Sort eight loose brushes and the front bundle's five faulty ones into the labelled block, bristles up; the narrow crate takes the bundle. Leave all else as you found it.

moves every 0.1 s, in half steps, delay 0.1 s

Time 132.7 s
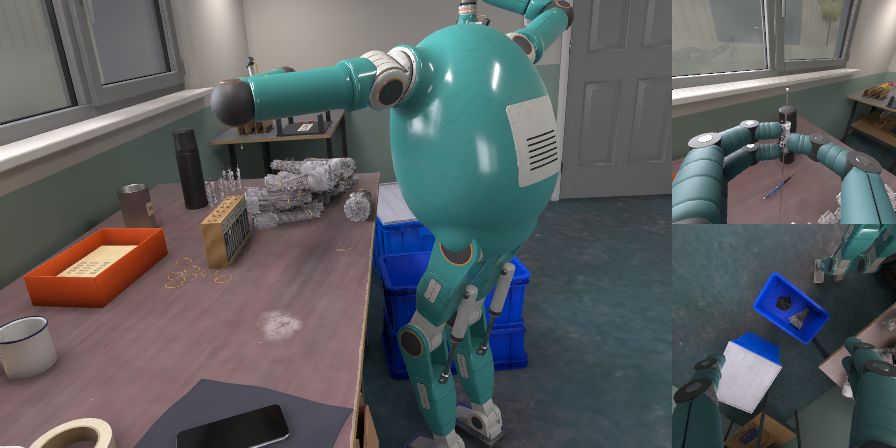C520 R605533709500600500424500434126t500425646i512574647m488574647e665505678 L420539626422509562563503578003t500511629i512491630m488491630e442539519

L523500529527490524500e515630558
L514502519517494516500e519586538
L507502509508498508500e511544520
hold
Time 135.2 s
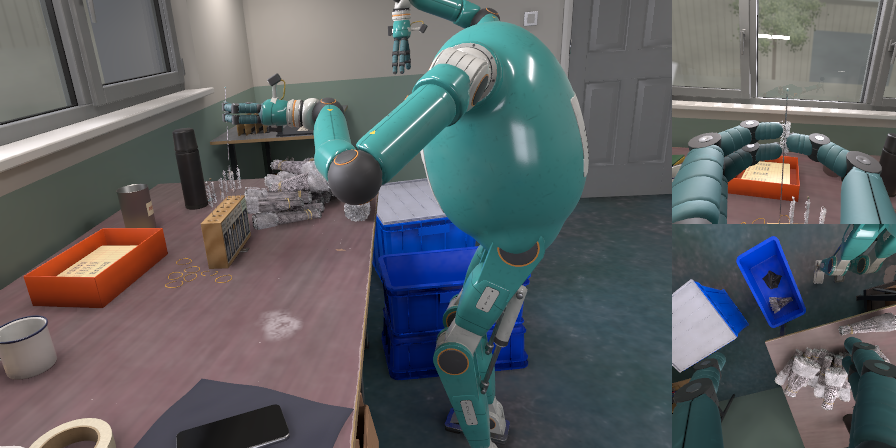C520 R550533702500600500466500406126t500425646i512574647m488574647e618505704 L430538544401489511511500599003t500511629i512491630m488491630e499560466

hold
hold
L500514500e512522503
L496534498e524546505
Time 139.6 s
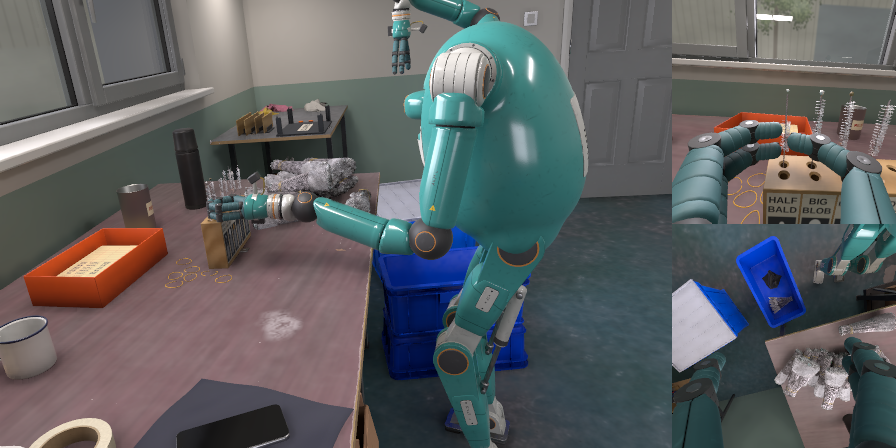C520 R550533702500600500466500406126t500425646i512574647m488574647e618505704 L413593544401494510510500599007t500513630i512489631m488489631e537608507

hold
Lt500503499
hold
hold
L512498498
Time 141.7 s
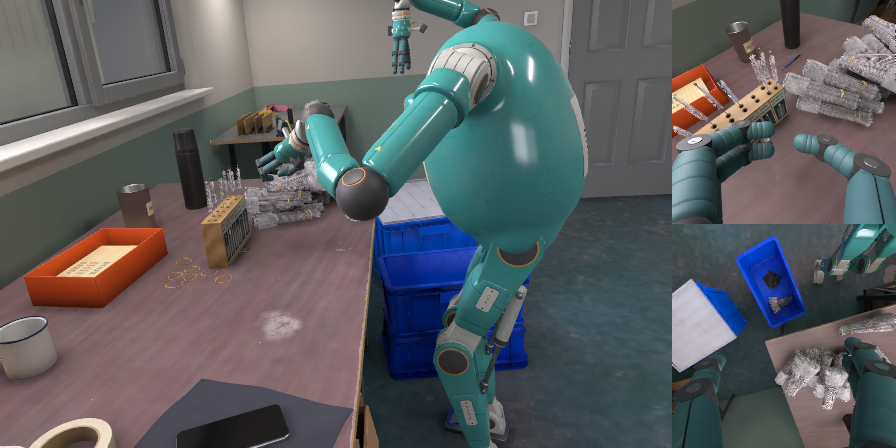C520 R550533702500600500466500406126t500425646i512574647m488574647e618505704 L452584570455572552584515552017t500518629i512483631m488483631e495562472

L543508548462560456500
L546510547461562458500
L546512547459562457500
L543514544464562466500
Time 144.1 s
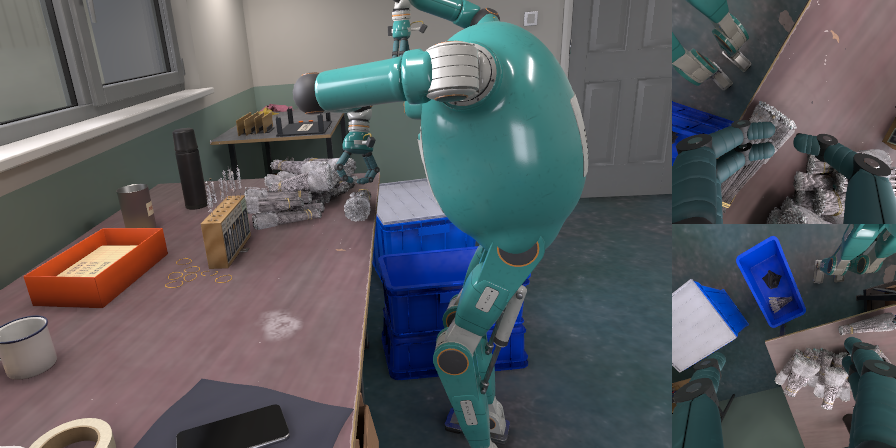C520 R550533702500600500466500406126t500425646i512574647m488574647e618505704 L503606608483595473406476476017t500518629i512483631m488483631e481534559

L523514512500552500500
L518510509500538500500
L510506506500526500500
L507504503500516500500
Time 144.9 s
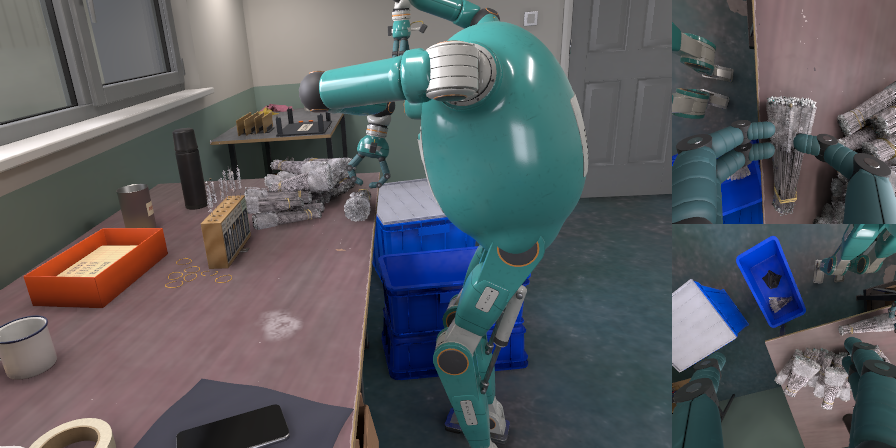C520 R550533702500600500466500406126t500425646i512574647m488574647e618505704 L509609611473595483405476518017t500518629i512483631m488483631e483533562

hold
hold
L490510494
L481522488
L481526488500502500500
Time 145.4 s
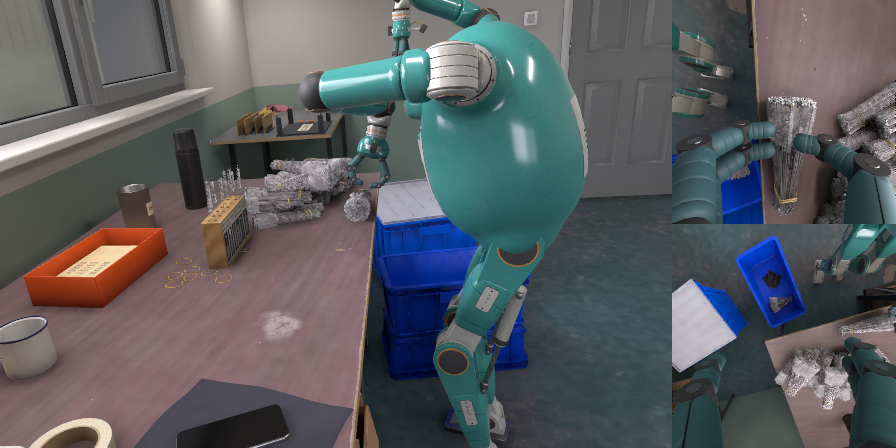C520 R550533702500600500466500406126t500425646i512574647m488574647e618505704 L507610610473595483404476517017t500518629i512483631m488483631e482535561

L484522491
L490520494
L495518496
hold
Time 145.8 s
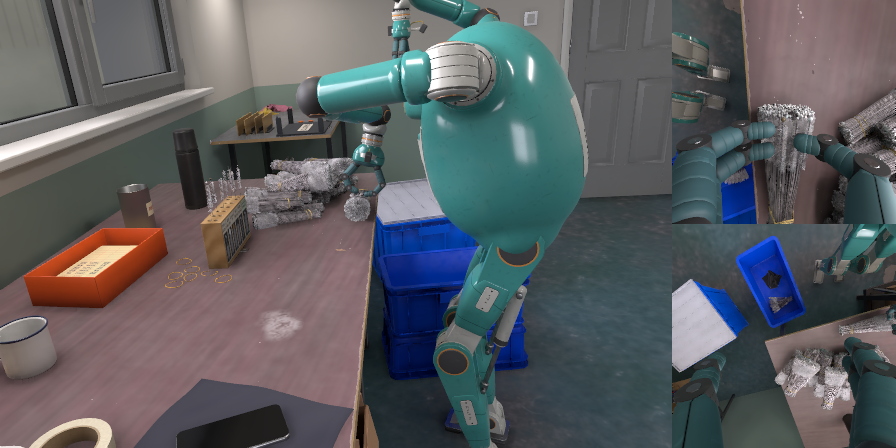C520 R550533702500600500466500406126t500425646i512574647m488574647e618505704 L504615608473595484405476518017t500517628i512483631m488483631e481536559

Lt500501502
hold
L499508497499500497500t500501503
hold
Lt500501504
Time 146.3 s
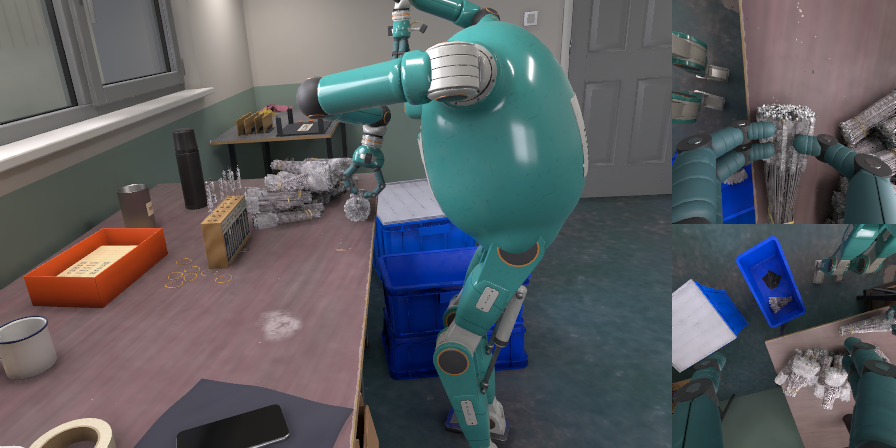C520 R550533702500600500466500406126t500425646i512574647m488574647e618505704 L504615608473595484405476518017t500517628i512483631m488483631e481536559

Lt500498503m500505500
L503504499t500497502
L503500499m500505500
L502500501t500497501m500499500
L500500500t500497501
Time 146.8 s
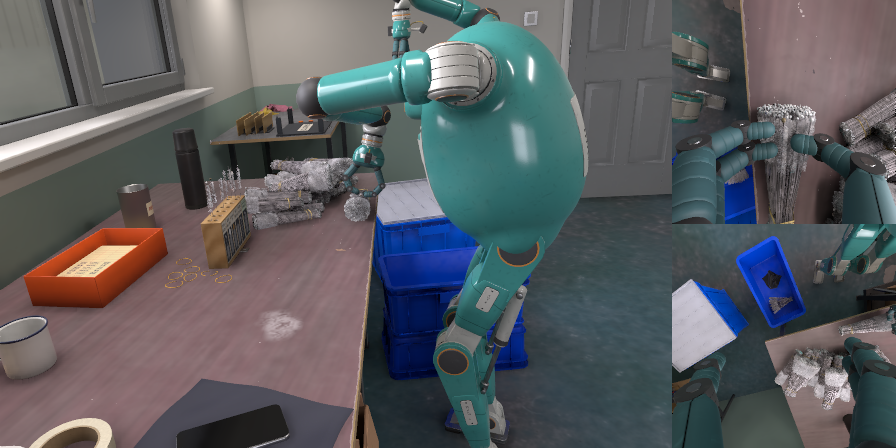C520 R550533702500600500466500406126t500425646i512574647m488574647e618505704 L505615609473595484405476518012t500514629i512483631m488487631e481536559

hold
Lt500497500
Lt500497500
Lt500497500
Lt500497501
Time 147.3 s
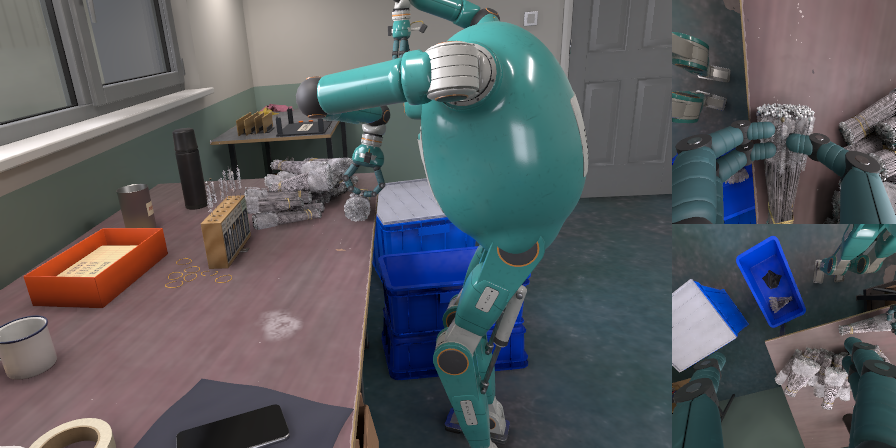C520 R550533702500600500466500406126t500425646i512574647m488574647e618505704 L504614609473595483405476518008t500510629i512483631m488485631e481536559

hold
Lt500501500i500502500m500502499
Lt500500498i500503498m500504498
Li500503499
Lt500499499
L500498500
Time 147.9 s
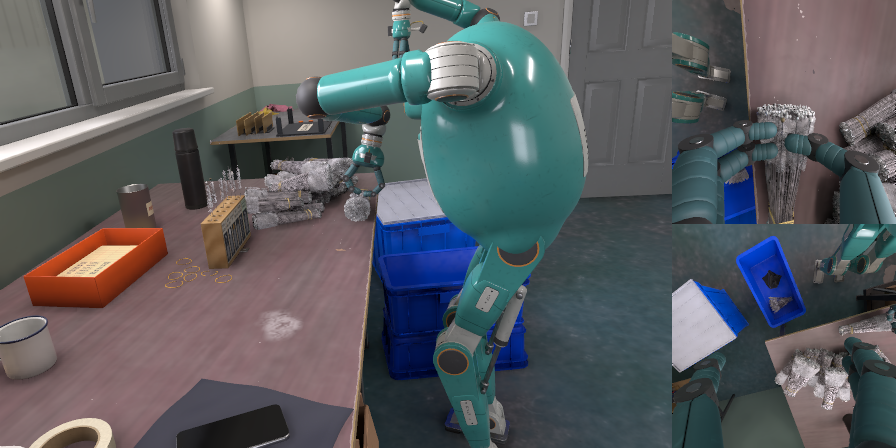C520 R550533702500600500466500406126t500425646i512574647m488574647e618505704 L505615609473595483405476518005t500509628i512486630m488487630e481536559

hold
L500498500i500501500
Lt500498499m500502499
Lt500497499i500502499m500503499
hold
Lt500496498i500502499m500504499
L501498498500500504500i500503499
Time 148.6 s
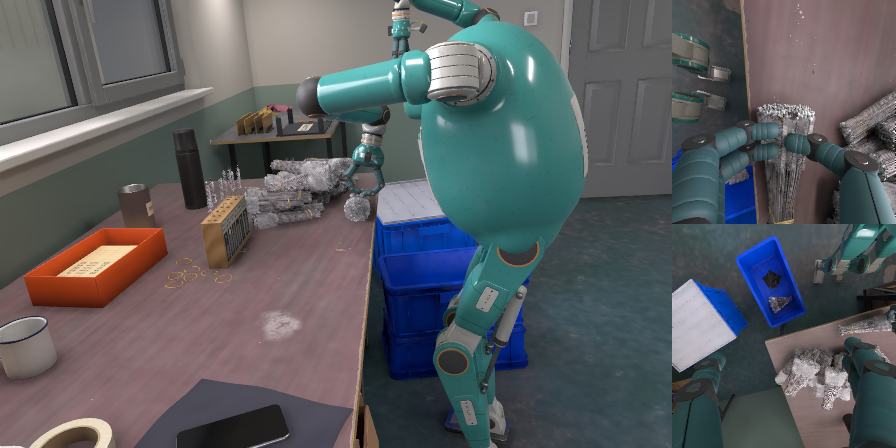C520 R550533702500600500466500406126t500425646i512574647m488574647e618505704 L505614609473595483405476518004t500509629i512487629m488488630e481536559

L502498496499502508500t500495497m500505498
L502498496501502509500
L500498494501502509500
L498498490
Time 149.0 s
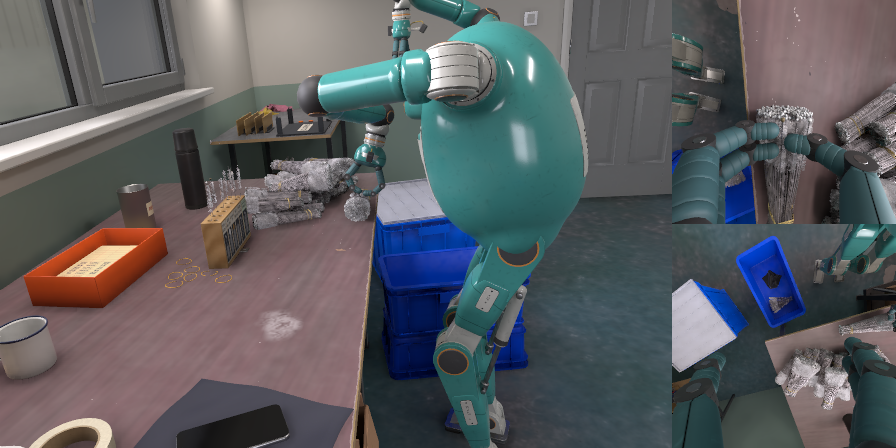C520 R550533702500600500466500406126t500425646i512574647m488574647e618505704 L505614608467593484406470519004t500509629i512487629m488488630e482535560

L496498488
L498498488
hold
hold
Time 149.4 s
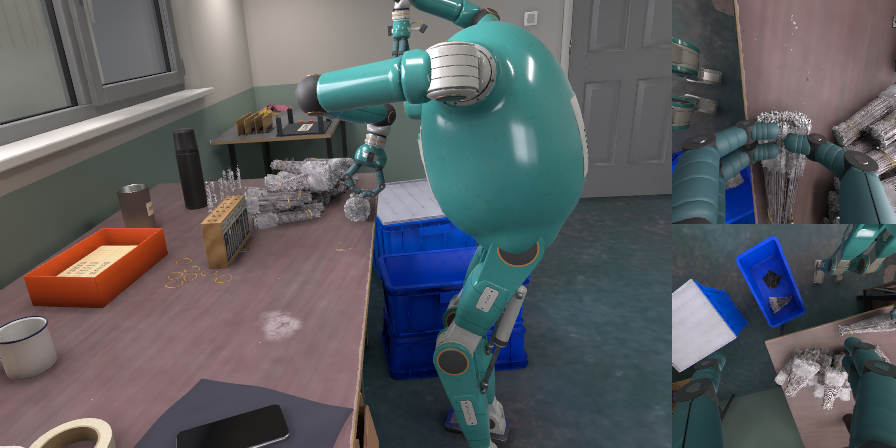C520 R550533702500600500466500406126t500425646i512574647m488574647e618505704 L504613606467593484407470520004t500509629i512487630m488488630e481535559

hold
L498498490
L497496481
L496494472
L496492468
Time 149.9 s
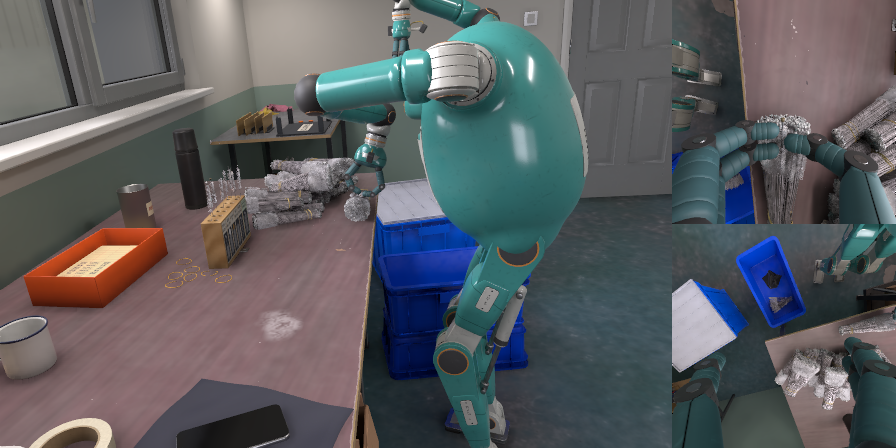C520 R550533702500600500466500406126t500425646i512574647m488574647e618505704 L504613603467593484407470520004t500509629i512487630m488488630e479534556

L496492468
L496494472
L496498483
hold
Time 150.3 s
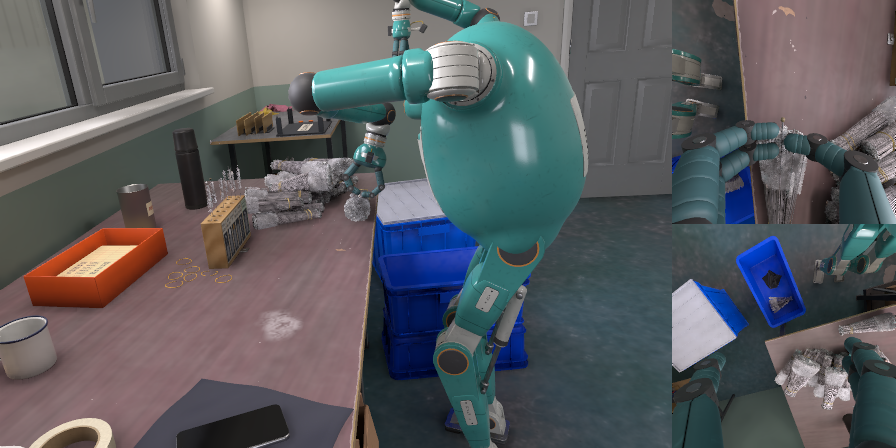C520 R550533702500600500466500406126t500425646i512574647m488574647e618505704 L503611597467593484407470519004t500509629i512487630m488488630e477533552

L500500500
hold
L500496500
L500478500
L500456500
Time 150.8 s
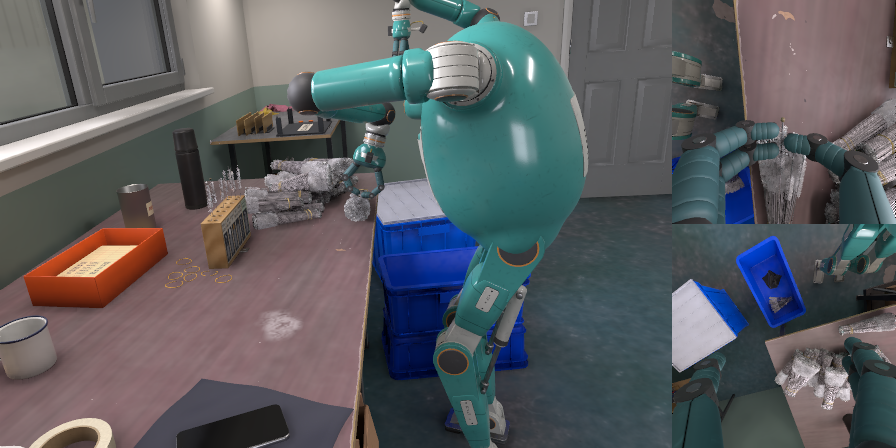C520 R550533702500600500466500406126t500425646i512574647m488574647e618505704 L503610596467593484407470520004t500509629i512487630m488488630e477532551

L500434500e496452498
L501424498498498499500
L498434499498482499500
L496454500500464500500
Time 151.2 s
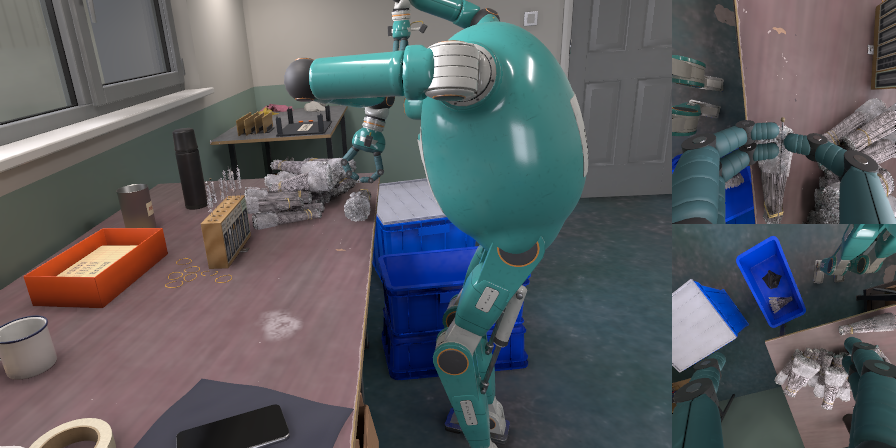C520 R550533702500600500466500406126t500425646i512574647m488574647e618506704 L503596596467593483406470518004t500509629i512487630m488488630e476522551

L494472500500446500500e506470507
L492482499500432500500e506468507
L491486501500424500500e501486503
L490490498499420497500e496504494
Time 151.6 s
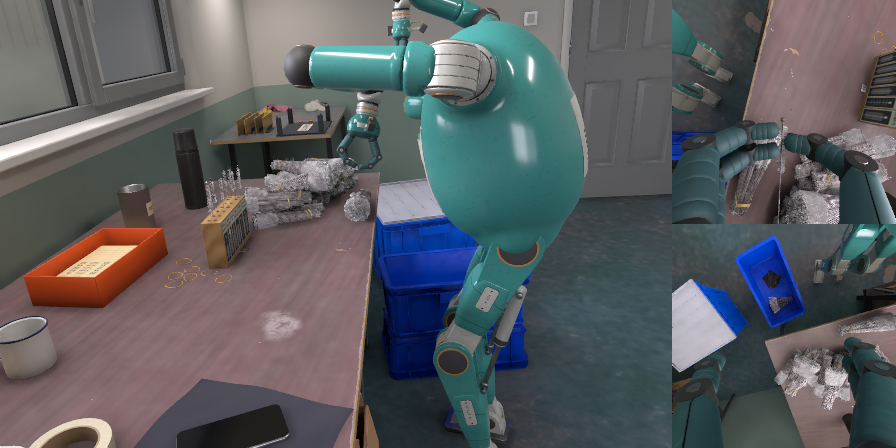C520 R550533702500600500466500406126t500425646i512574647m488574647e618505704 L502590596477593471408470476004t500509629i512487630m488488630e477517552

L488488497500418500500
L486488497500420500500
L485490494501420498500
L483490493501420498500
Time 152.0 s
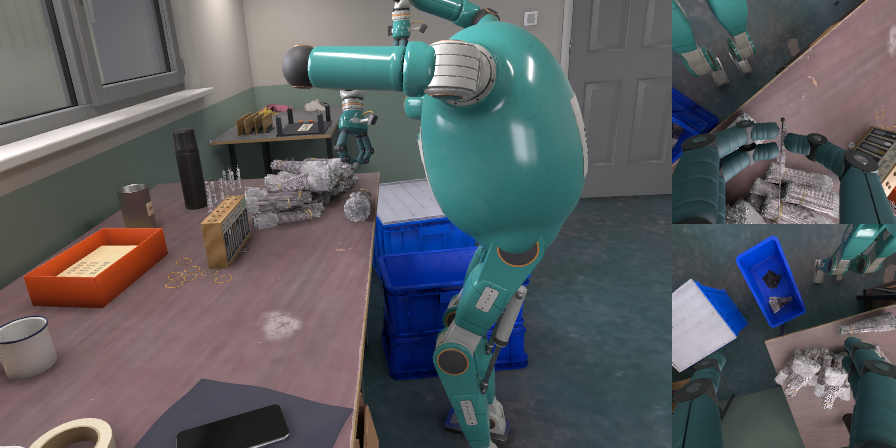C520 R550533702500600500466500406126t500425646i512574647m488574647e618505704 L500588595498593463437470428004t500509629i512487630m488488630e475519547

L482488492500418500500e487496462
L480490490500418500500e488494456
L479488489500420500500e486496449
L479490489501420498500e486498445
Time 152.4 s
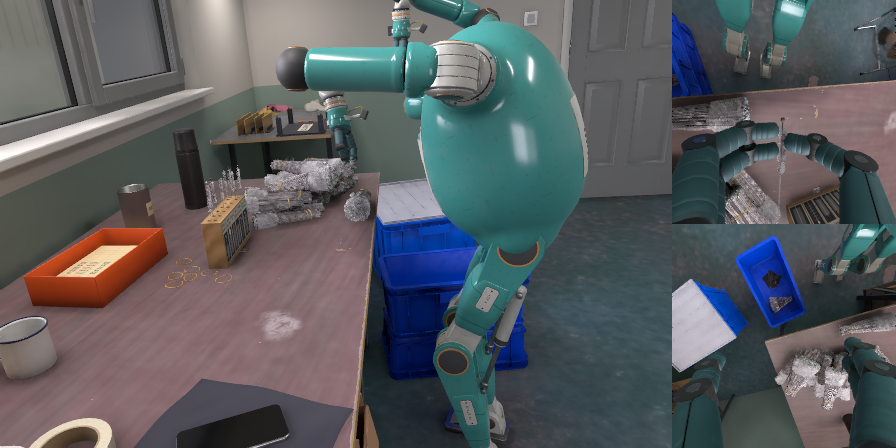C520 R550533702500600500466500406126t500425646i512574647m488574647e618505704 L496585593520593468490470405004t500509629i512487630m488488630e472518538

L477490488501420498500e488498439
L473488487500420500500e489506433
L472486484500420500500e493504428
L473488482501418498500e496498425
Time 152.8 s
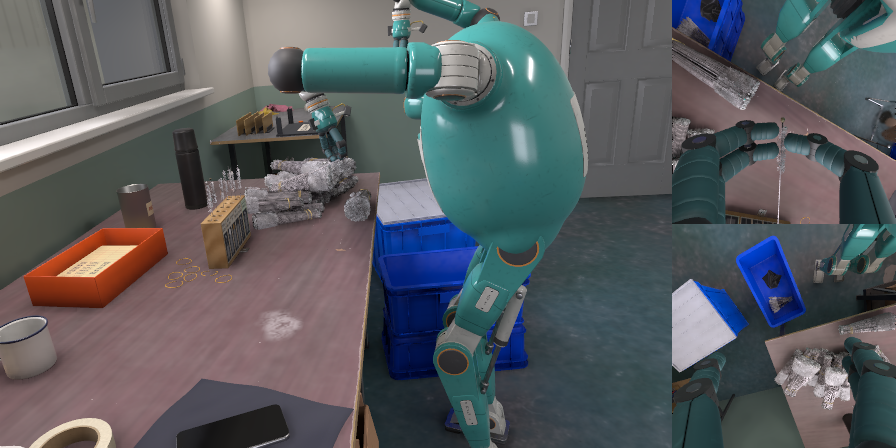C520 R550533702500600500466500406126t500425646i512574647m488574647e618506704 L491583591534593485546470416004t500509629i512487630m488488630e470519523

L470482483506420502500e502486416
L468486478511422505500e506484407
L464482477520424510500e516480394
L461480473526426515500e526478385
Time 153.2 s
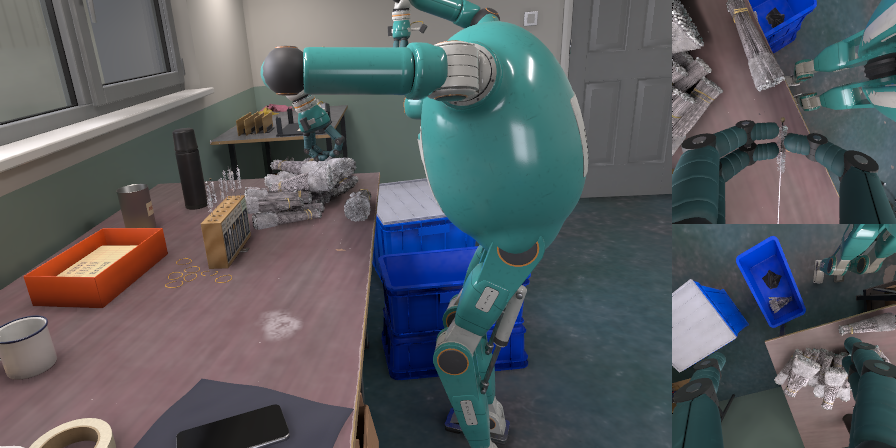C520 R550533702500600500466500406126t500425646i512574647m488574647e618506704 L485580587533594512586476455004t500509629i512487630m488488630e472515504

L459476472531428519500e536476387
L460480471531428519500e541482396
L457476474529428519500e542480414
L455478473529428519500t500494496i500503500
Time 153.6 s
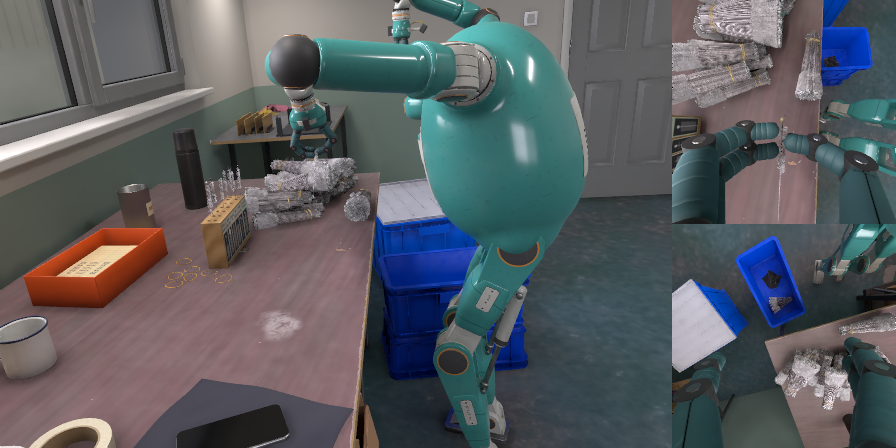C520 R550533702500600500466500406126t500425646i512574647m488574647e618505704 L475575582503590543600495504004t500509629i512487630m488488630e481511482

L451476471531430524500
L447476467533436529500
L440472467537444537500e528542453
L434470466536448543500e519574460
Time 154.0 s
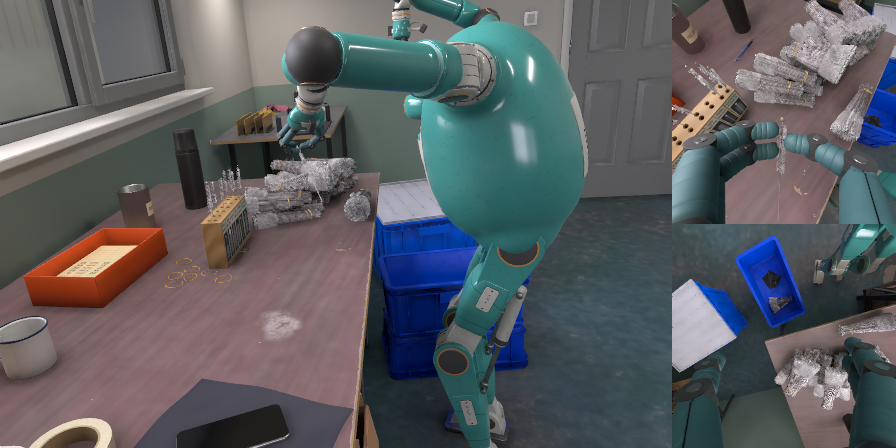C520 R550533702500600500466500406126t500425646i512574647m488574647e618505704 L463570575462575554586507551004t500509629i512487630m488488630e488514469

L428468464537448548500e511600472
L424466464538448550500e507626488
L424464464540448551500e510650506
L426470465538448550500e515668526
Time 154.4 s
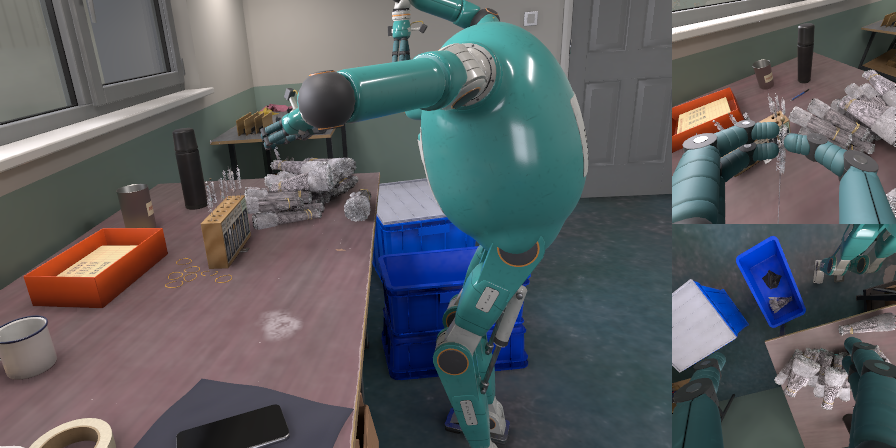C520 R550533702500600500466500406126t500425646i512574647m488574647e618506705 L448562568422540548557514581004t500509629i512487630m488488630e490538466

L435478469533452546500e523664544
L445488477528458537500e527644555
L450490484522466531500e527612555
L453494487518472525500e522584550
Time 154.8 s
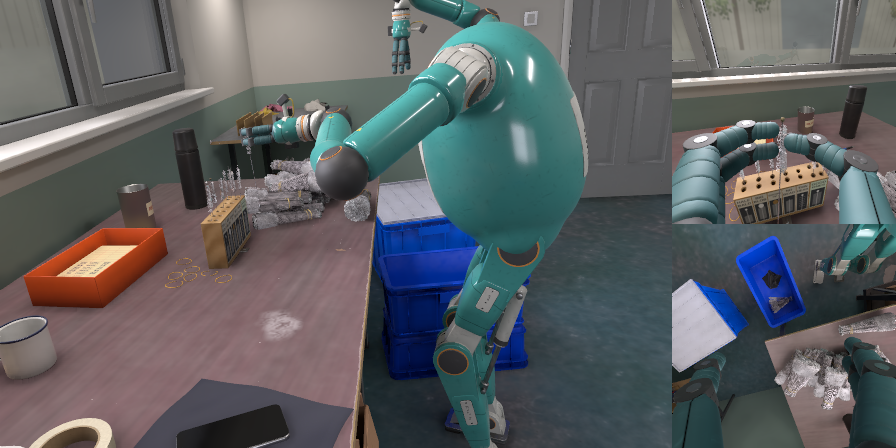C520 R550533702500600500466500406126t500425646i512574647m488574647e618505704 L434556561403504524524506597004t500509629i512487630m488488630e496568475

L459500494512480518500e520566545
L466504499507486514500e518554540
L478504500505492509500e512532524
Le505512509
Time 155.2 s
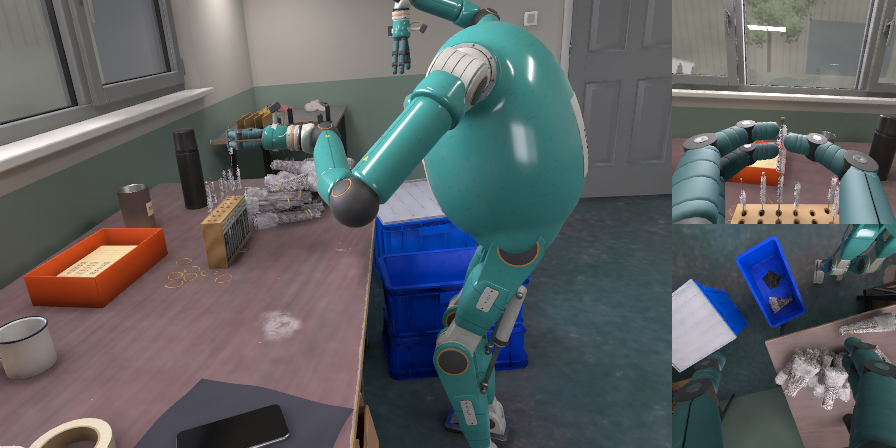C520 R550533702500600500466500406126t500425646i512574647m488574647e618506704 L426556560401490510511500599004t500509629i512487630m488488630e499579483

hold
hold
hold
L488502504499500502500e505510509
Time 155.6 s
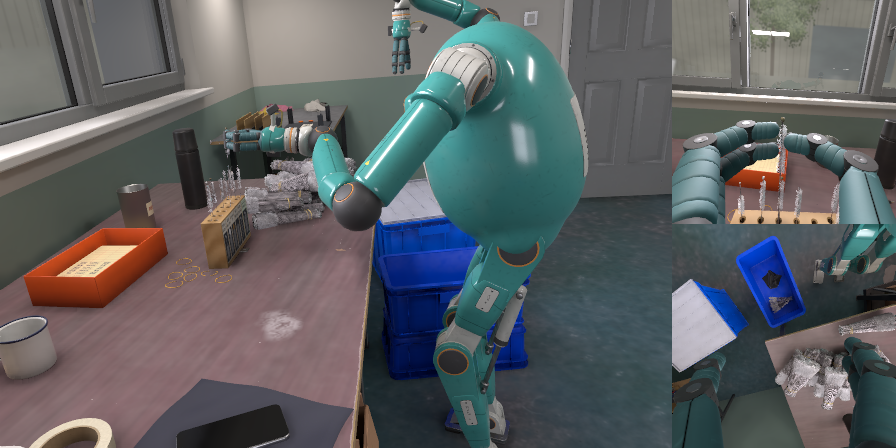C520 R550533702500600500466500406126t500425646i512574647m488574647e618505704 L426556560401489510510500599004t500509629i512487630m488488630e499579483

L478504506e509522519
L481508505499500502500e514524519
L490508502e514520512
L497508501e514516508
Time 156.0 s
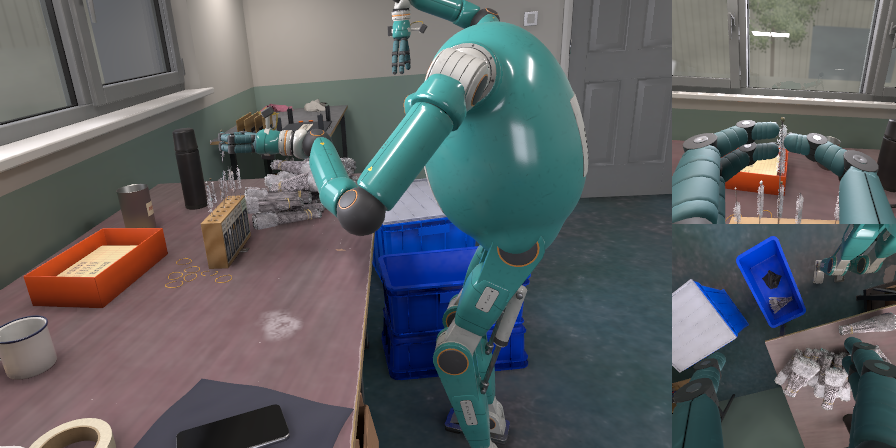C520 R550533702500600500466500406126t500425646i512574647m488574647e618505704 L422557561401488510510500599004t500509629i512487630m488488630e502583487

L498514499e514518508
L497514501i500503498e516518509
L500512500e516516509
L500506500e511510505
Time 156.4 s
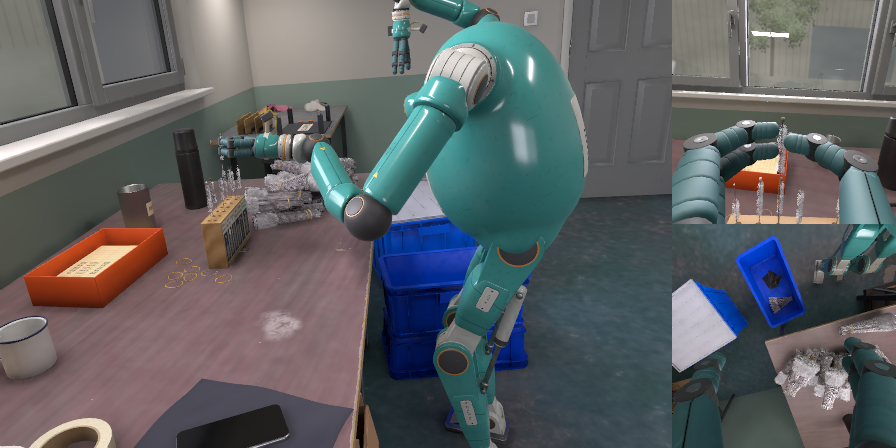C520 R550533702500600500466500406126t500425646i512574647m488574647e618505704 L422559561401488510510500599004t500509629i512487630m488488630e505587488

hold
hold
hold
L497516501e514514508
L496532500499500497500e528530516
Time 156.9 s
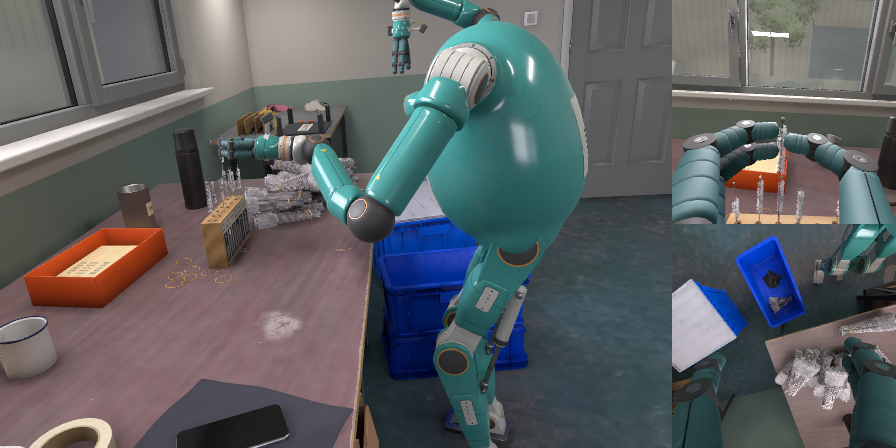C520 R550533702500600500466500406126t500425646i512574647m488574647e618505704 L421560561401488510510500599004t500509629i512487630m488488630e507589489

L494542500500500496500e535536519
L493544501500500496500e537534522
L493546501e538530522
L493548501499500497500e539530525
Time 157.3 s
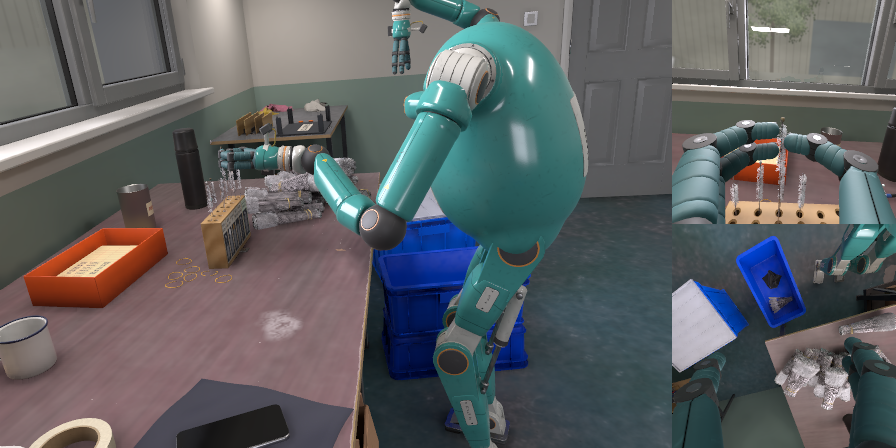C520 R550533702500600500466500406126t500425646i512574647m488574647e618505704 L420569561401491510510501599004t500509629i512487630m488488630e514596494

L494548500500500496500e539528527
L494548500500500496500e537526526
L496544500e536524528
L496544500500500496500e536522528
